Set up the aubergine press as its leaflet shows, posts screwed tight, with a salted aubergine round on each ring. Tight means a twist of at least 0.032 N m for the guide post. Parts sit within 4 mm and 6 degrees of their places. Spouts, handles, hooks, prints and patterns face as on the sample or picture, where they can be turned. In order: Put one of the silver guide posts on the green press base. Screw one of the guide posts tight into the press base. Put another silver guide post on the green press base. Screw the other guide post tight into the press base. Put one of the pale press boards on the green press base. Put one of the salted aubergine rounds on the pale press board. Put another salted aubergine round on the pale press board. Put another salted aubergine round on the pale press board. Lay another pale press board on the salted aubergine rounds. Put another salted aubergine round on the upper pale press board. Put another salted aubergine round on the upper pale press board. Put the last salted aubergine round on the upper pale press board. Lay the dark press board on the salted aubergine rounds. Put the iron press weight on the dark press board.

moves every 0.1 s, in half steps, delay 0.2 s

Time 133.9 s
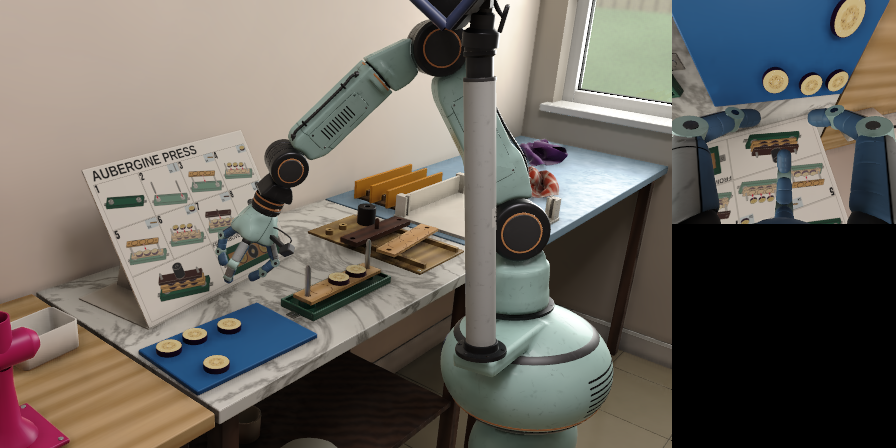C521 R456651568461592500413463468058t500463639i532519639m468519638e546536577

R502528499
hold
hold
R501500502
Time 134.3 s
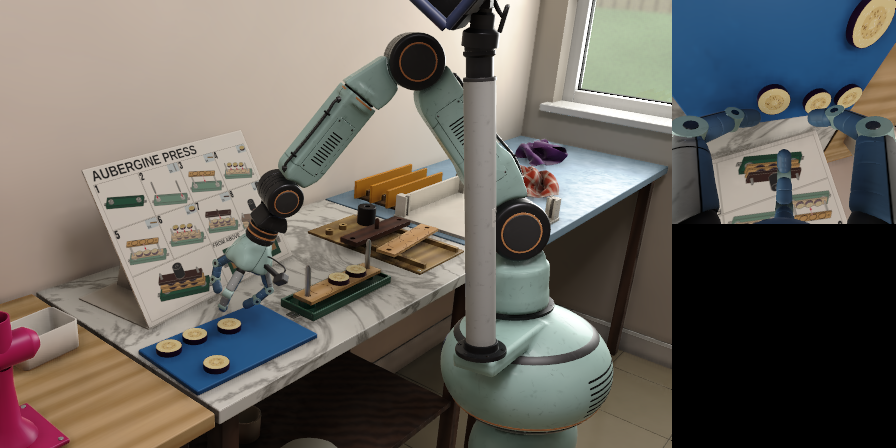C521 R454663566461592499413463467058t500463639i532519639m468519638e538541576

hold
hold
hold
R498504501501500494500
R498510501502500486500
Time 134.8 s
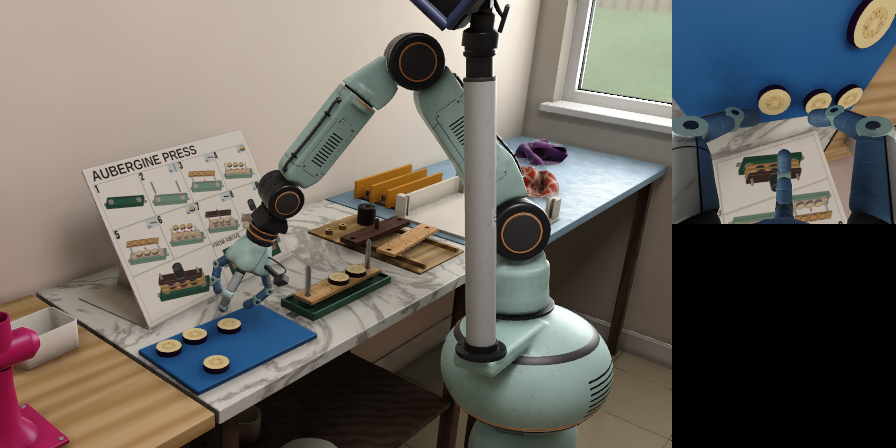C521 R454663566460592499413462467058t500463639i532519639m468519638e538541576

R497516500501500479500
R496518498500500474500
R497518500499500473500
R497518500500500474500
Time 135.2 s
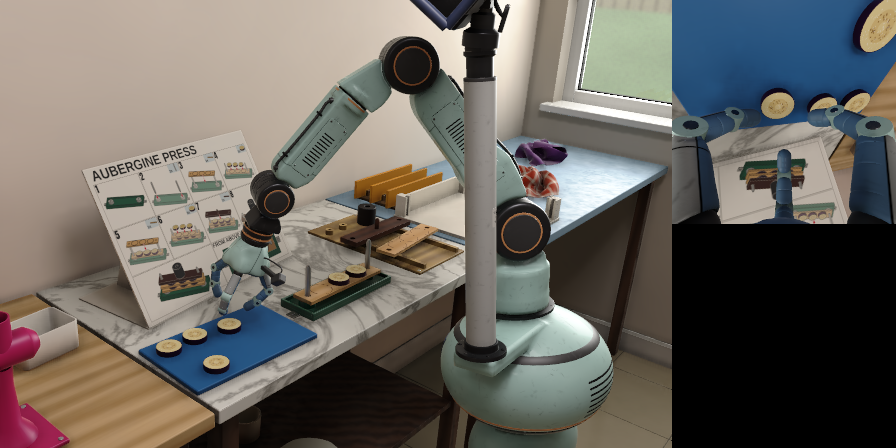C521 R454665567469595500410471467058t500463639i532519639m468519638e535544576

R496520498500500474500
R496520498500500474500
R496524501501500482500
R498528501501500489500
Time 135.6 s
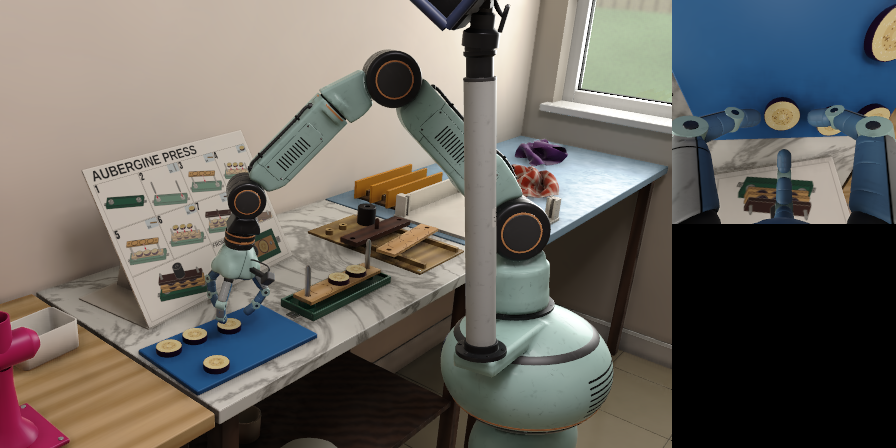C521 R454669567489599500406490467058t500463639i532519639m468519638e527551575

R501526502499500493500
R500520500t500502498i499499498m501499498
R500514500t500504498i497497499m503498499
R500508500t500502498i498498497m502498497
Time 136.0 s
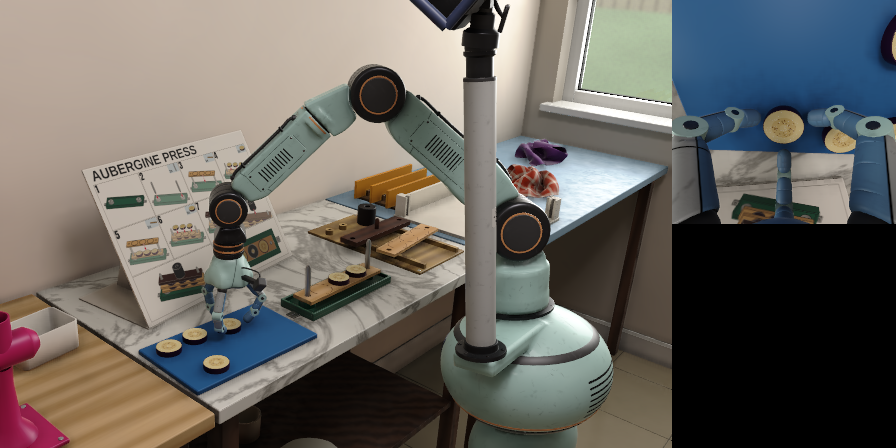C521 R454675567500600501405500467058t500463639i532519639m468519638e521557575

R500506500t500501500i499499500m501499500
R500506500t500502500i497498499m503498499
R500506500t500501498i498499497m501499497
R500508500t500501499i499500499m501499499
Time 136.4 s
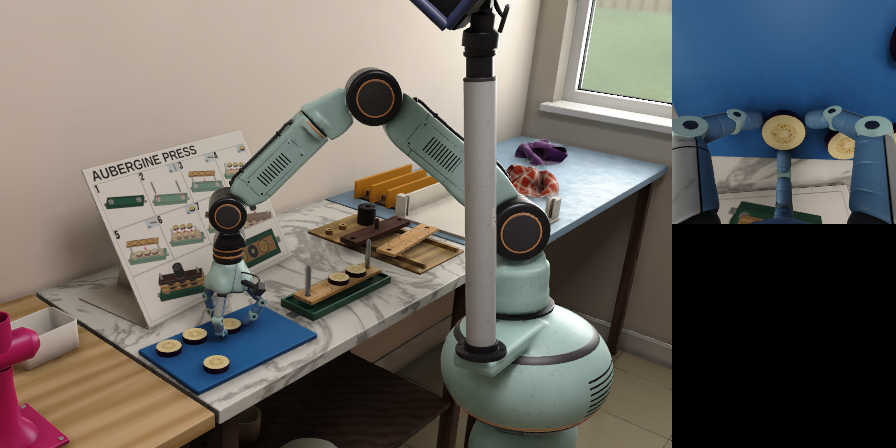C521 R454677567500600500405500467052t500466636i530517636m471517636e520558574

Rt500502500i496498498m504498498
Rt500503500i496498498m504498498
hold
Rt500502499
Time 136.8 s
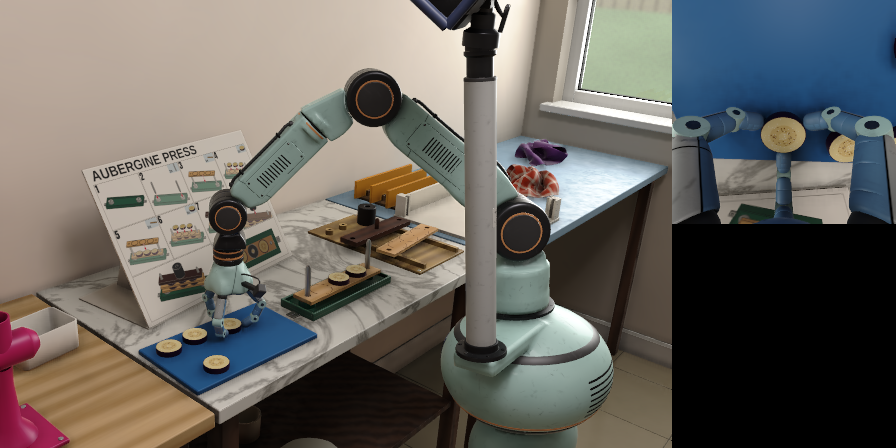C521 R454678567500600500405500467048t500467635i527516635m472516635e520558574

R497502500501500502500
hold
hold
R500478500
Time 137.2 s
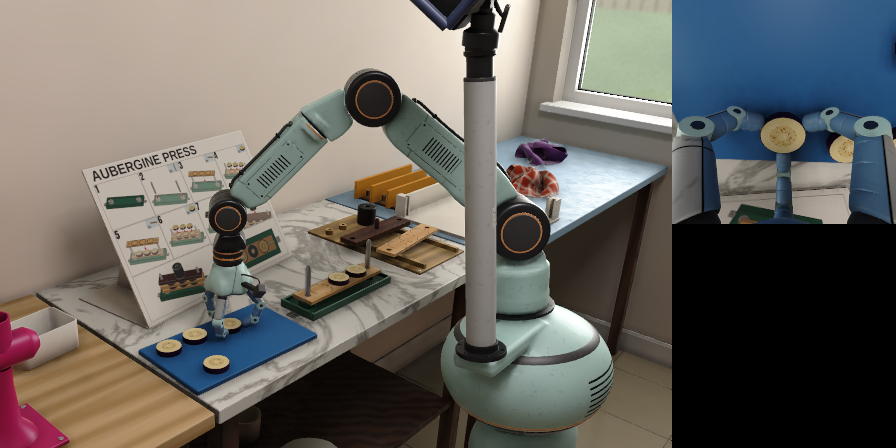C521 R454678567500600501405500467046t500468634i526515634m474515634e520558574

R500452500
R502428499
R503408500
R505400504
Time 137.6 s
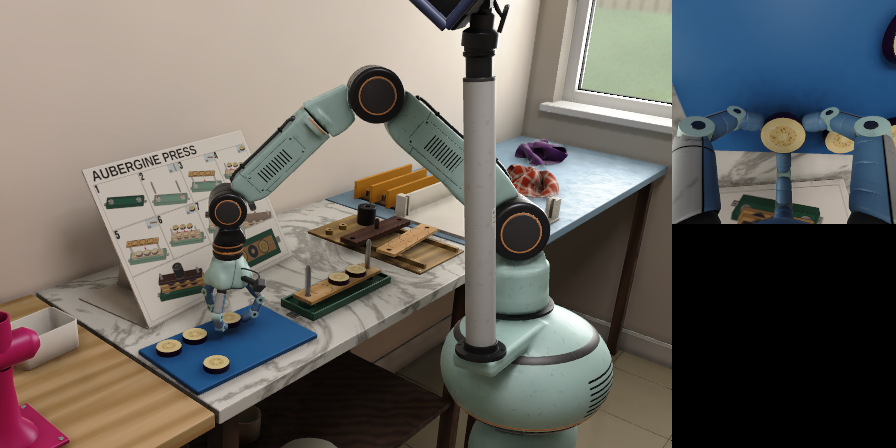C521 R454673567500600501405500468046t500468634i526515634m473515634e522556574

R510398510
R526408520499502498500
R541418534499504498500
R557438547
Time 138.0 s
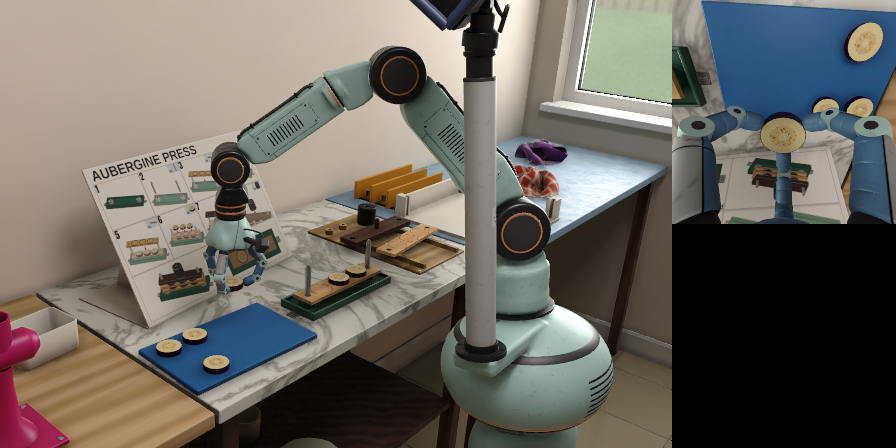C521 R455652568499600501405500467046t500468634i526515634m473515634e531546575

R570458557502504499500
R575476563502506499500
R577492567499506498500t500502499
R579500565
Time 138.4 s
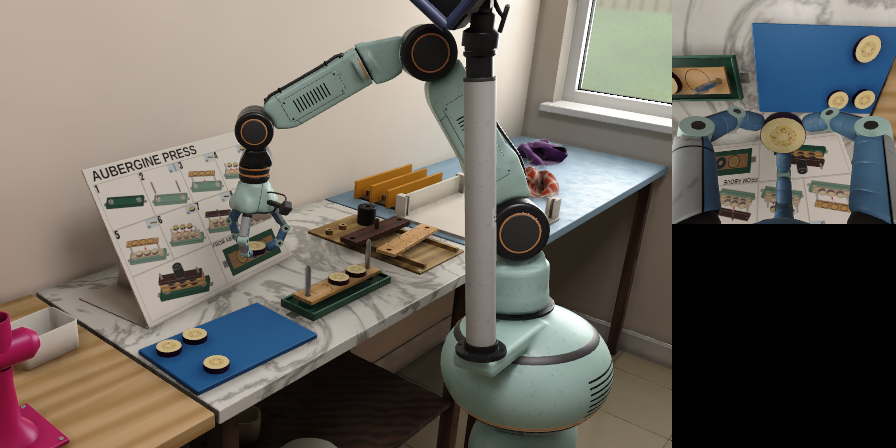C521 R467637577499600501405499470046t500468634i526515634m473515634e546536580

R579506565502504499500
R576520562502506499500
R571538559
R559560550502504499500
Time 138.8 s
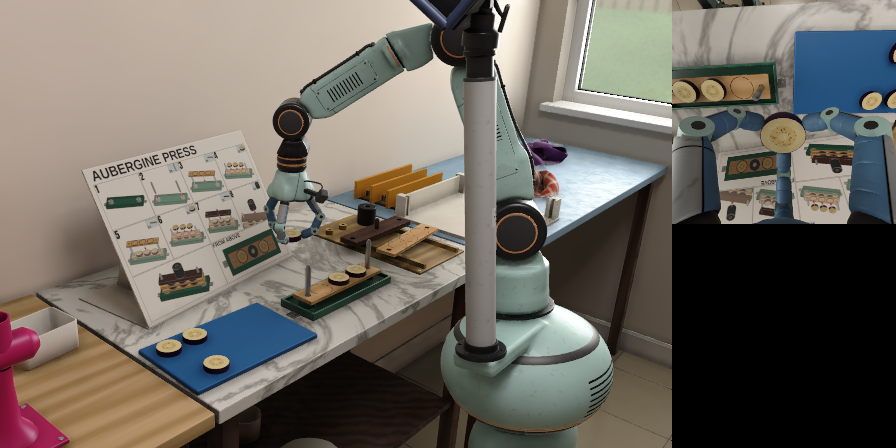C521 R485637592499600500404499474046t500468634i526515634m473515634e560530584

R545576538502504499500
R528590523
R513590513
R505572506
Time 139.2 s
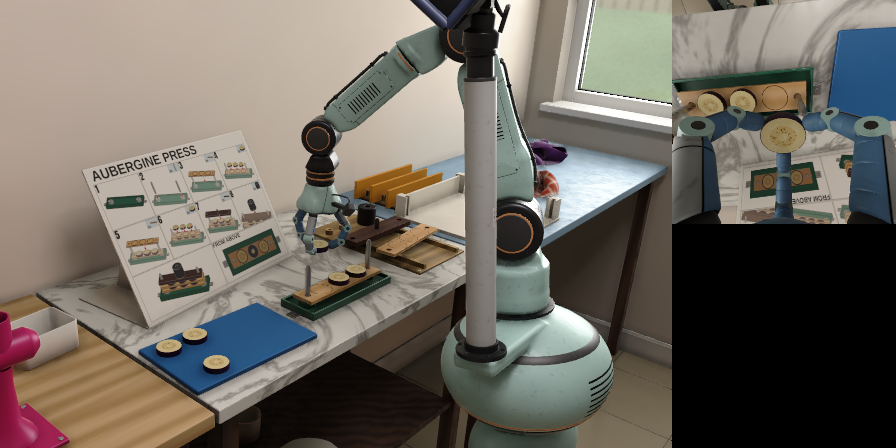C521 R498649603500600500403500477046t500468634i526515634m473515634e563530587

R503550500
R502524499
R500506500
hold
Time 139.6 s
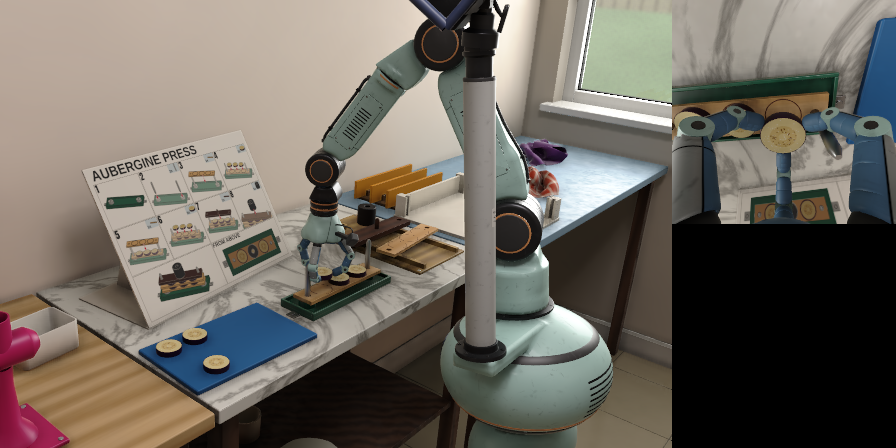C521 R500665605500600500403500477046t500468634i526515634m473515634e553534590

hold
hold
R499514498
R499526498
R500528500
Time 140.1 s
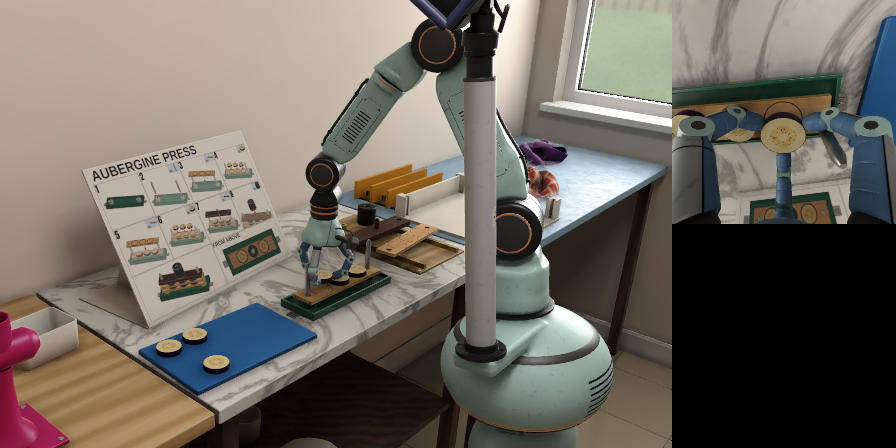C521 R500667605500600501403500477046t500468634i526515634m473515634e552535591

R500524500i498499499m502499499
Rt500501500i499500500m501500500
Rt500499501i501501500m499501500
R500494500t500496504i503502500m497502500
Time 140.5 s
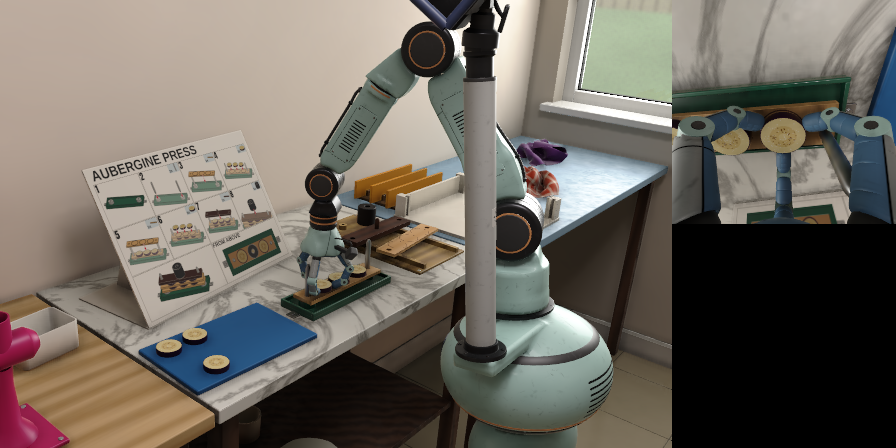C521 R500672604500600500403500477046t500468634i527515634m473515634e548537592

R500490500t500494506i504502502m496502502
Rt500496504i505503504m495503504
Rt500501499i503502504m497502504
Rt500501498
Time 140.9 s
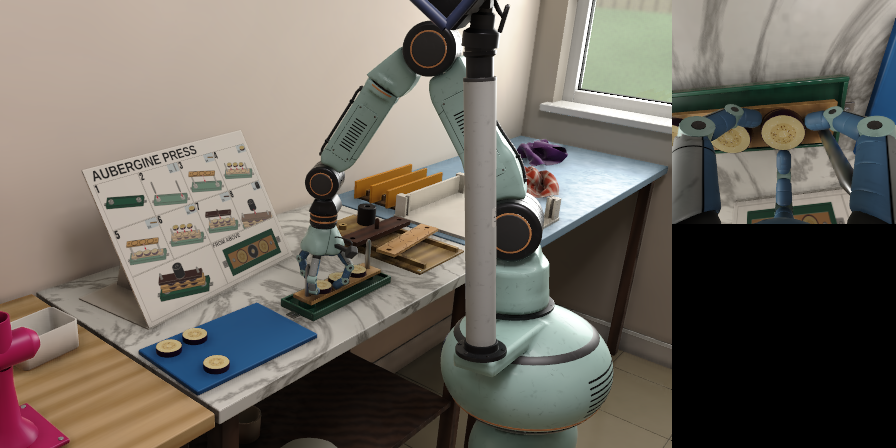C521 R500671604500600500403500477054t500463639i530517635m470517635e548537592

Rt500502497
R500496500t500500499
R500480500t500499501
R500458500
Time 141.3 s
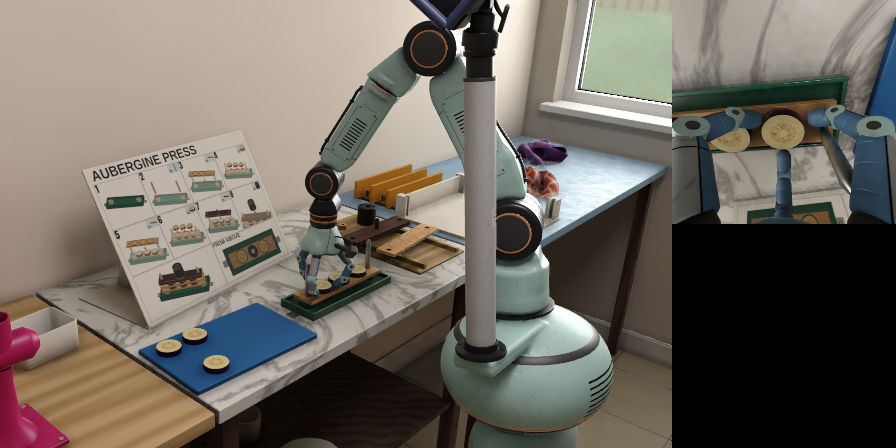C521 R500671604500600500403500477057t500465637i532519638m468519638e549537592

R501432502t500499501
R502414503501502502500t500497503i505503507m495503507
R509406511502504503500t500484508i515508508m485509508
R516406521505506506500t500482508i515509507m485509507
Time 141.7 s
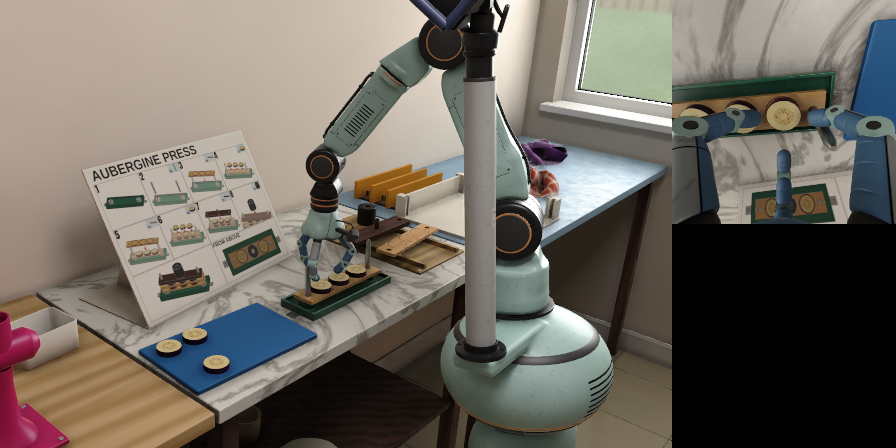C521 R500659605499600501403500477058t500464638i532519638m468519638e555533590

R528418539508512514500
R540436558513516520500
R551464572516520523500t500497500
R555488581517522525500i501500500
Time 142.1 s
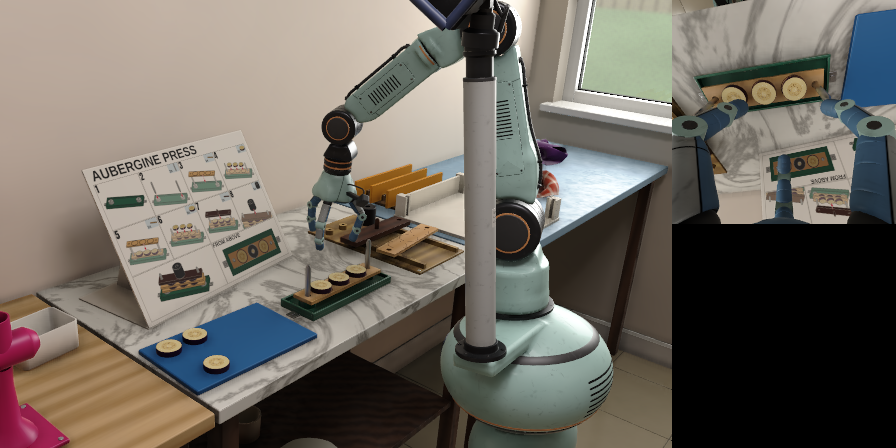C521 R504640612491599506402492484093t500446646i547528647m453528647e574526585

R555500584514524522500t500499500
R556502585512524519500
R556502585510524513500
R556502585508526507500
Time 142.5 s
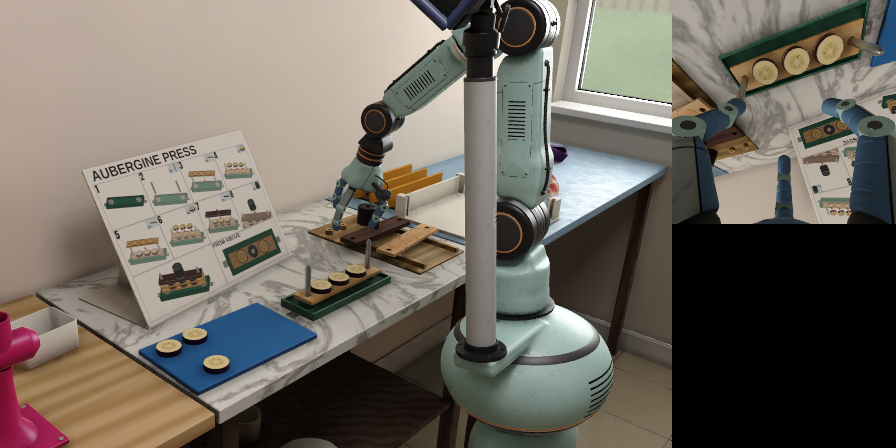C521 R516637629476595519403476499095t500444646i548528647m452528647e587524578

R556502588505526504500
R555502587504524502500
R556502588503524500500
R556502588503524500500
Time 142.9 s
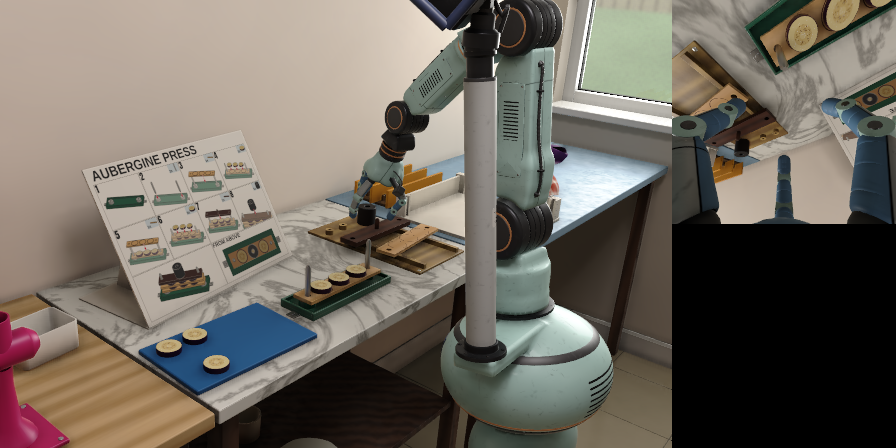C521 R529637648475593528406470515095t500444646i548528647m452528647e587524577

R556502588502526499500
R556502588500526497500
R554504589499524498500
R553510588499524498500
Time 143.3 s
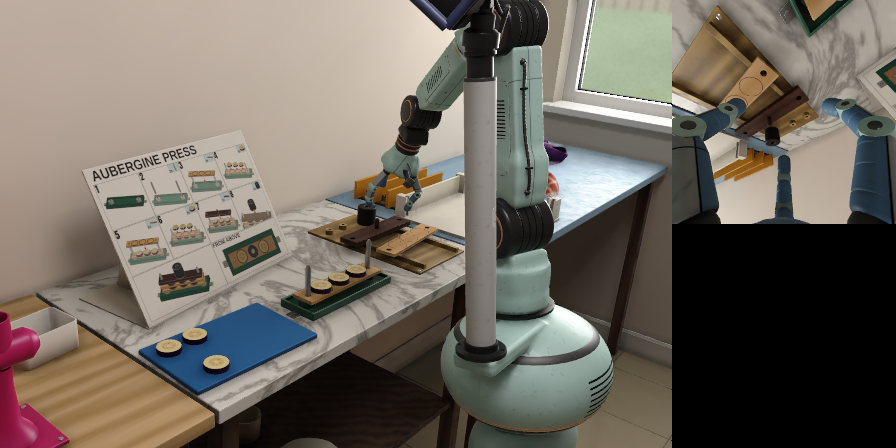C521 R541637668480592533410469532095t500444646i548528647m452528647e582525583

R550530580499524498500
R543554568499520498500
R530576548499514498500
R517588528499508498500
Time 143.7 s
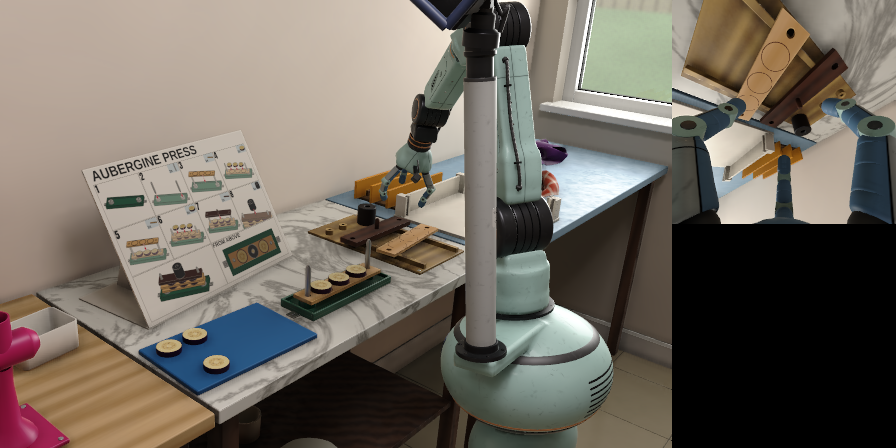C521 R553641686486593534417470548095t500444646i548528647m452528647e578528596

R507574512
R502552503502502499500
R502528499
hold
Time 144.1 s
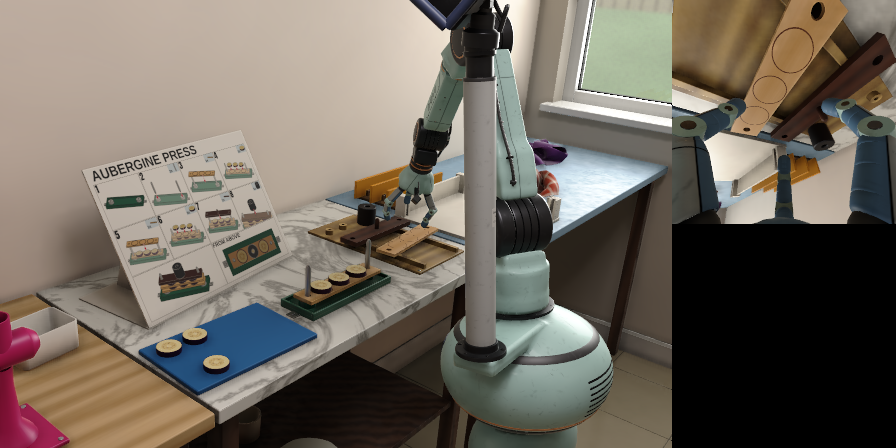C521 R556657691489593534420471552095t500444646i548528647m452528647e575534611

hold
hold
hold
R498506501493500498500
R497512502484498495500
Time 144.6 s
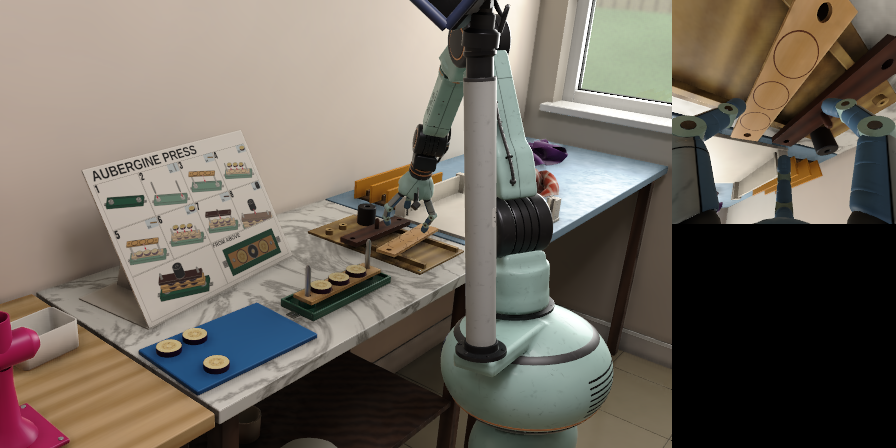C521 R556659691489593535420471552095t500444646i548528647m452528647e574535613

R498516504477498493500
R498520504474500492500
R498522504473500491500
R500522503474500490500
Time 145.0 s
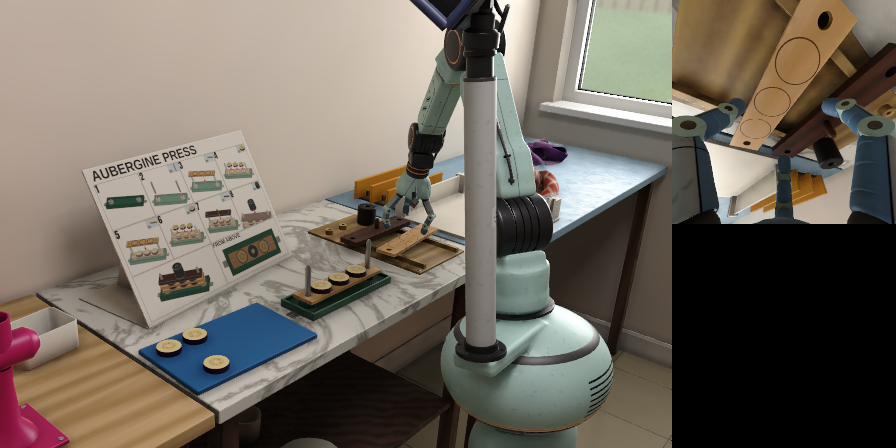C521 R556662691493597522418481555095t500444646i548528647m452528647e573537618

R500526503477500490500
R500530503482500494500
R500534503490500497500
R500532500
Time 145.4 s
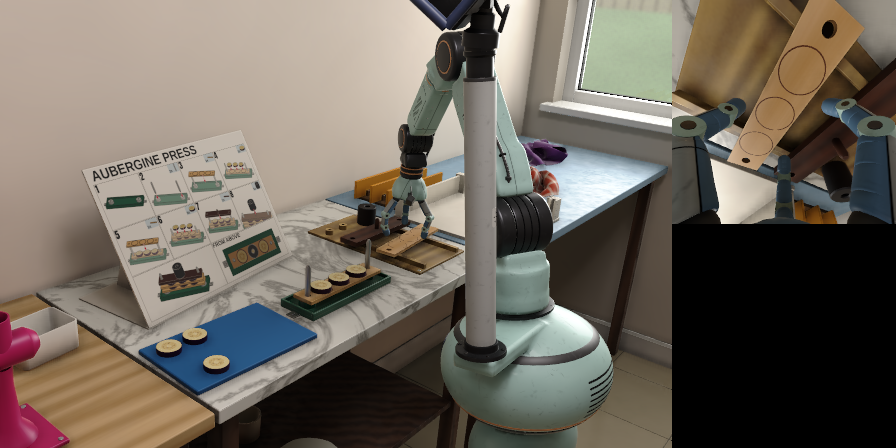C521 R556668691500600503418498557095t500444646i548528647m452528647e570544627

R500520500
R500506500500500500500
hold
Rt500506500i495497500m505497500
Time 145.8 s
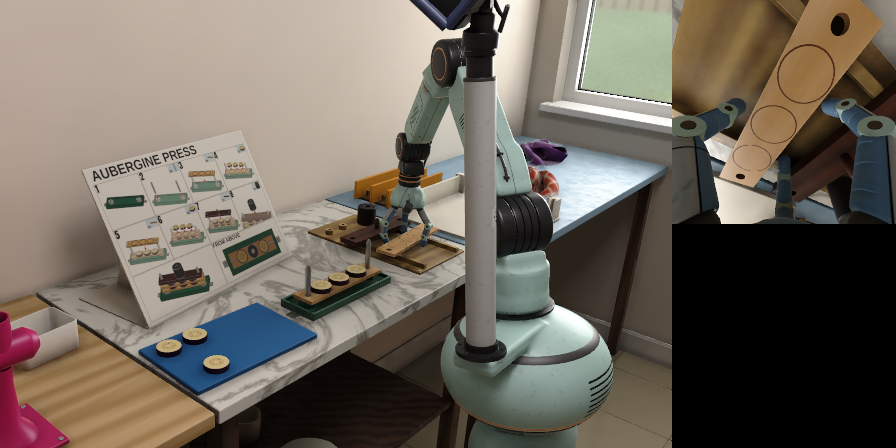C521 R556673691500600501418500557095t500444646i548528647m452528647e569548631

Rt500512500i490494500m510494500
Ri490494499m510494499
Rt500502500i496498500m504498500
Rt500505499i492496499m508495499
Rt500510499i488493498m512493498
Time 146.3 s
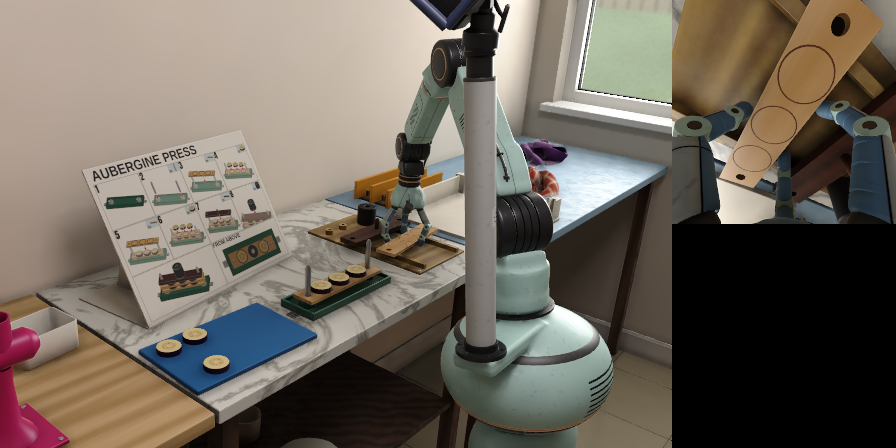C521 R556673691500600500418500557078t500454646i541523647m460524646e569548632

Rt500511498i486492497m513492497
Rt500514498i489491498m511491498
Rt500515497i493491498m507491498
Rt500512498i498492499m503492499
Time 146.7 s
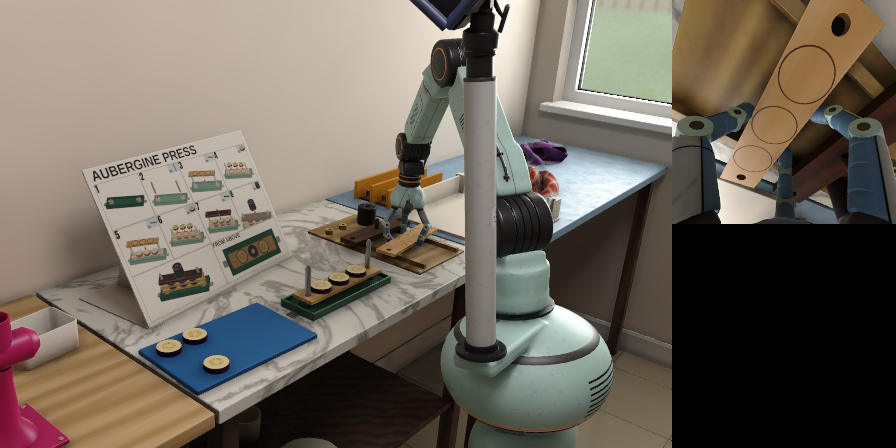C521 R556673691500600500418500557066t500455646i532522645m468521645e569548632

Rt500511499i501493500m500493500
R500496500t500509499i503493500m498493500
R500478500t500511499i501492500m499492500
R499454498t500515497i497490498m503490498
R496430495m503490498
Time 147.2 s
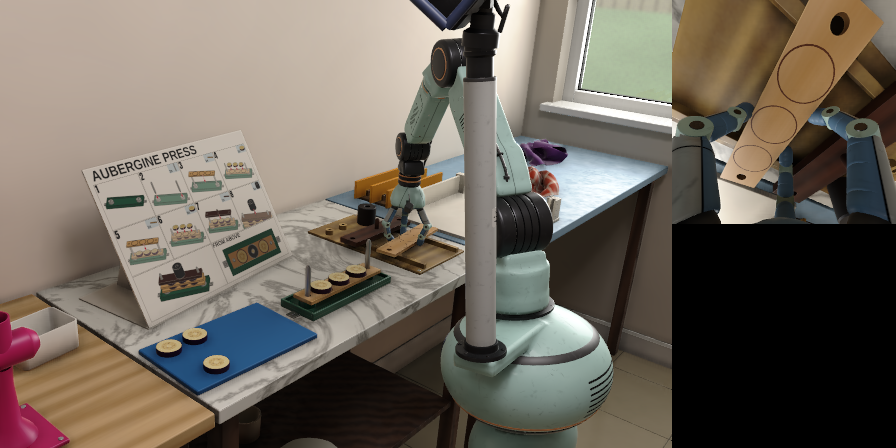C521 R556673691500600500418500557064t500454647i531521646m469521646e569548631

R493414488t500515497m503490498
R483410472i498490498m502490498
R471418457498502501500i499490499
R459436441m501490499
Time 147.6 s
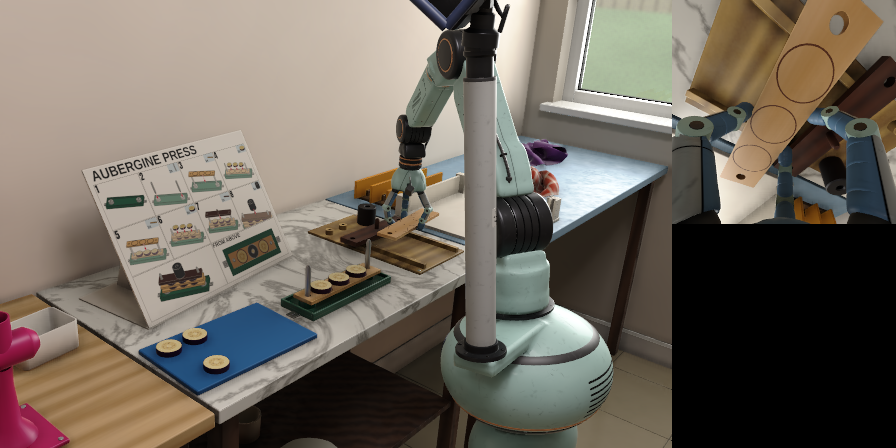C521 R555659690500600501418500557063t500454647i531520646m470520646e571542623

R451456427499504498500
R446476421
R446490418498504501500
R446496418498504501500
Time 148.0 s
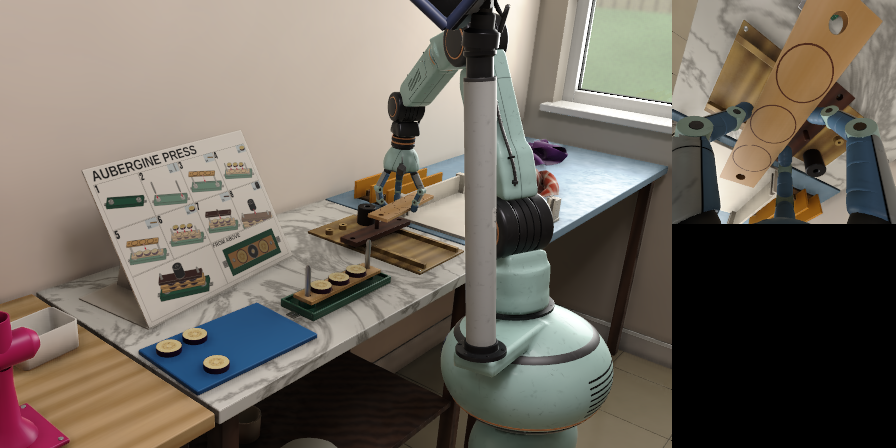C521 R547645678500600501419500559064t500453647i531519646m469520646e572533609

R446500418498504501500
R445500416
R443500417498502501500
R443500417498504501500
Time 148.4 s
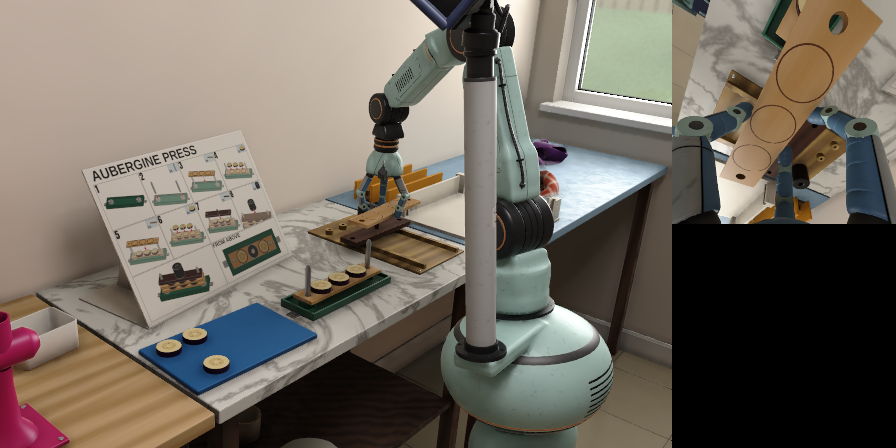C521 R535643659500600501421500561064t500453647i531519646m469519646e572530598

R445500416498504501500
R445502416499504498500
R443504417
R447508422498504501500
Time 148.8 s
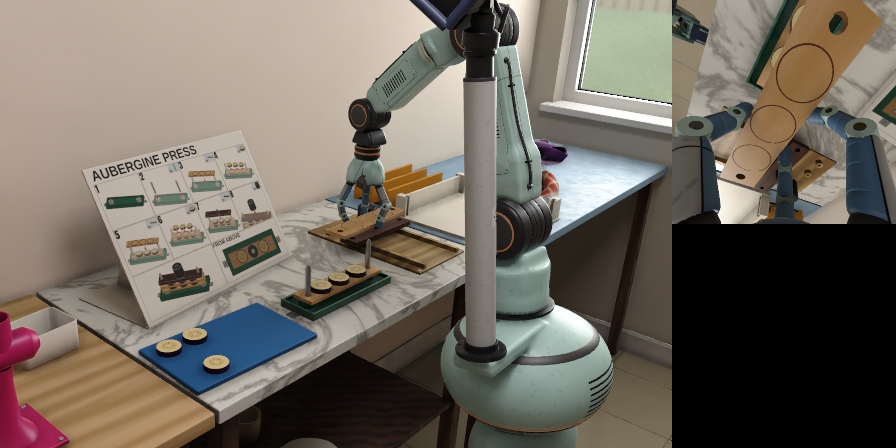C521 R522643641500600501422499563064t500453647i531519646m469519646e572528592

R449514425
R464520447498502501500
R478522469
R489516486
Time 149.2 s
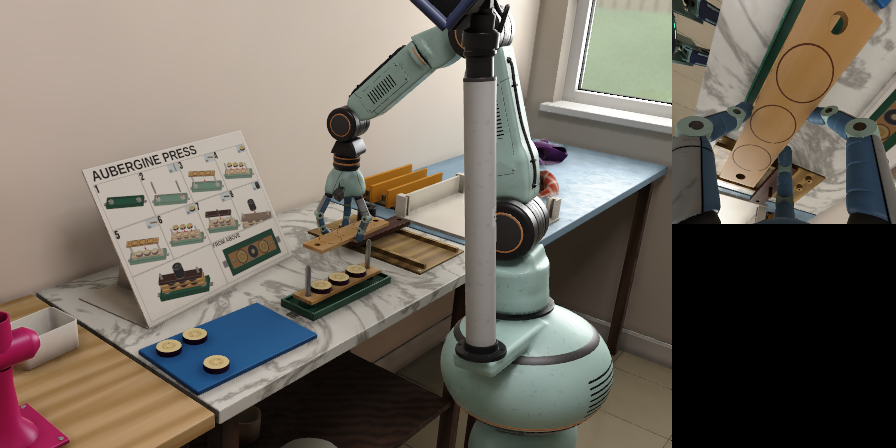C521 R510645623501600501424500565064t500453647i531519646m469519646e570528589

hold
hold
hold
hold
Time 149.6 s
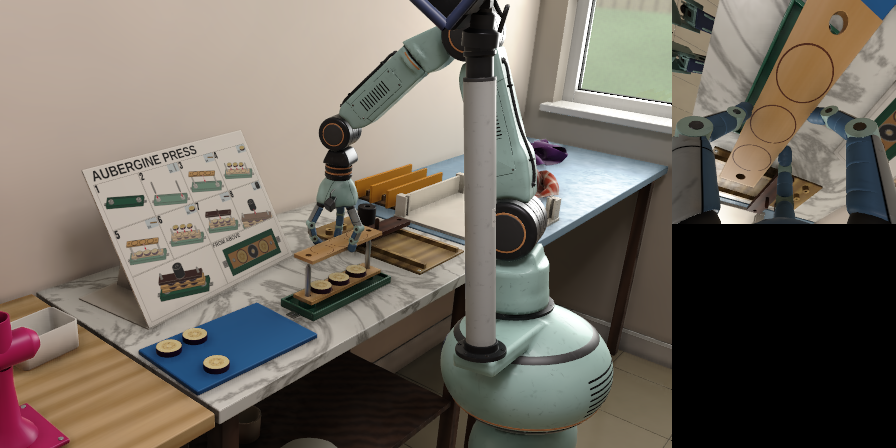C521 R507648619500600501424500565064t500453647i531519646m469519646e567529589

R502510499498502501500
R503522498
R503528498
R502528499
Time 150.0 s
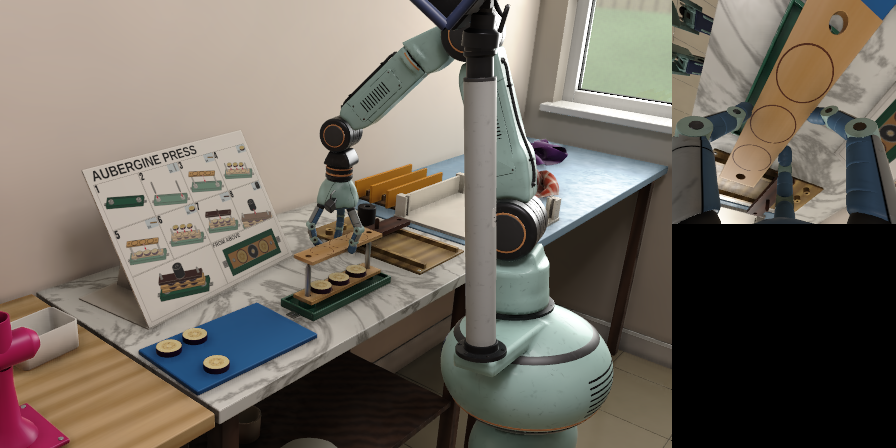C521 R508650619500600500425500566064t500453647i531519646m469519646e566529590

R500536500
R501544502
R500548500
R500548500
